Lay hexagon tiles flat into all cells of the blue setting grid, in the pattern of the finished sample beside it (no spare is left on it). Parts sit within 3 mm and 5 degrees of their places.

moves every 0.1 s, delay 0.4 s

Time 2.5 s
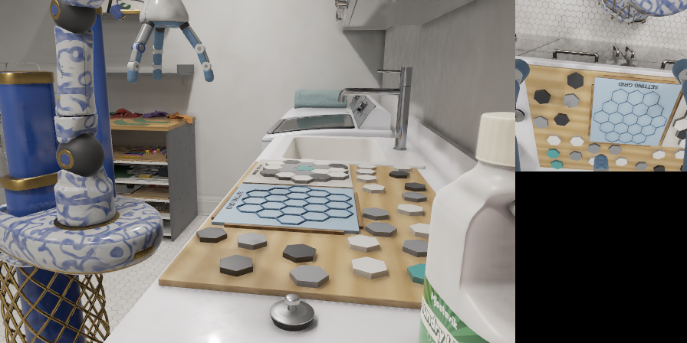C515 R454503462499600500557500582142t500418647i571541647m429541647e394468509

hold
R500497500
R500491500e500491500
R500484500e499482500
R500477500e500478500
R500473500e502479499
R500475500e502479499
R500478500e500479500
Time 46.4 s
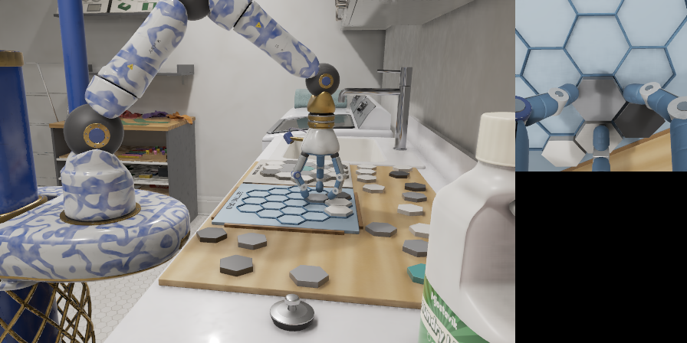C515 R533569489500600500594500533051t500467647i529517647m472517647e464463483

R482487484
R475491477
R468496471
R465499468
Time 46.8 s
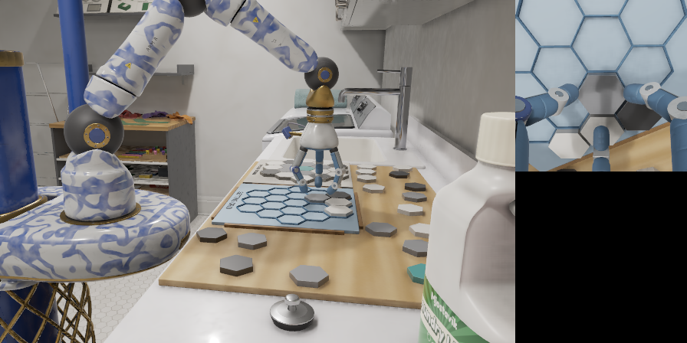C515 R531564487500600500594500533051t500467647i529517647m471517647e461460481

R464500467500499500500
R463500466
R462500467
R463500468
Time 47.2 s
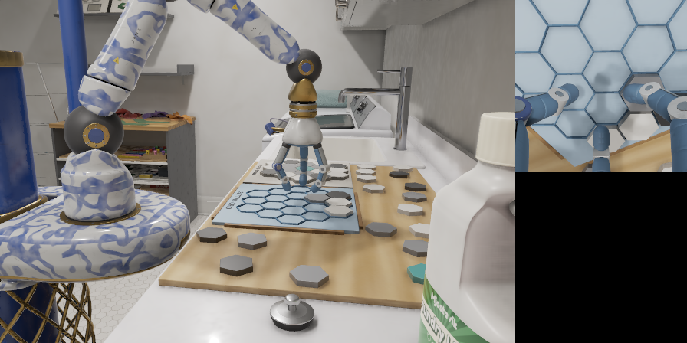C515 R518562476500600500594500533051t500467647i529517647m471517647e450453475

R464501467
R464502467
R464504466
R464506467
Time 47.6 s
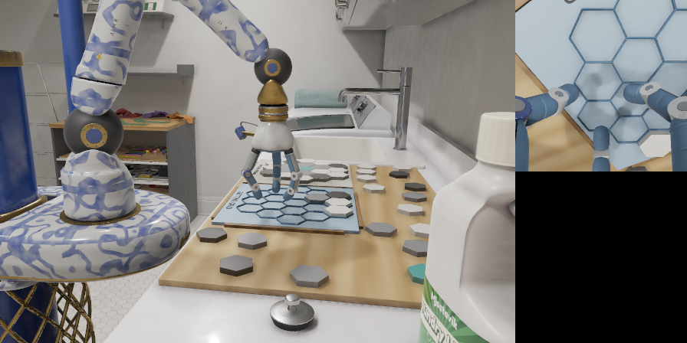C515 R501562462501600501594499534051t500467647i529517647m471517647e437448467

R467508470499499501500
R470510474
R479510481
R488509488
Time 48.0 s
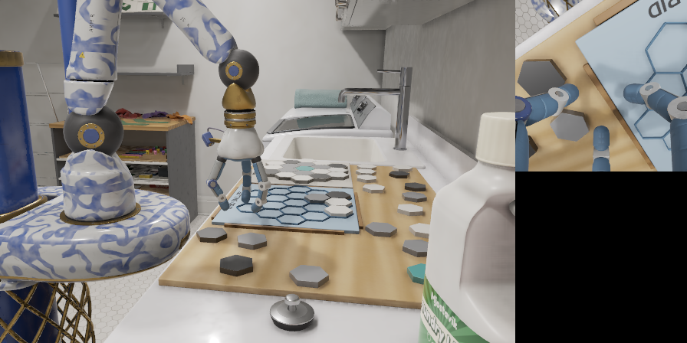C515 R485564448501600501594499534051t500467647i529517647m471517647e427446462

R495506494
hold
hold
hold
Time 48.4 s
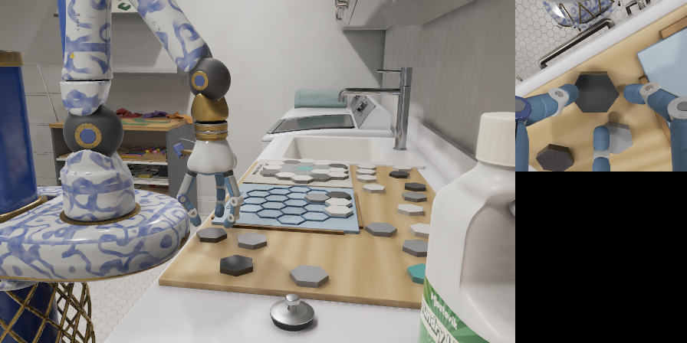C515 R475568440500600501594499535051t500467647i529517647m471517647e424445460

hold
R500504500
R500508500
R501508500
R500507500t500503500i497498500m503498500
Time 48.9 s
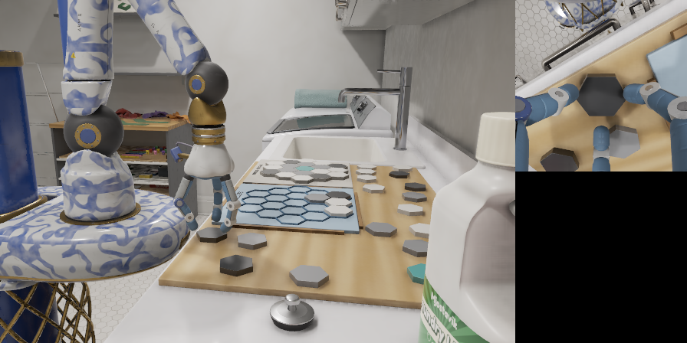C515 R475568439500600500594500535051t500467647i529517647m471517647e424445460

R500505501t500506500i496497500m505497500
R500503500i495497500
Rt500501500i499499500m501499500
Rt500507498i492495497m508495497
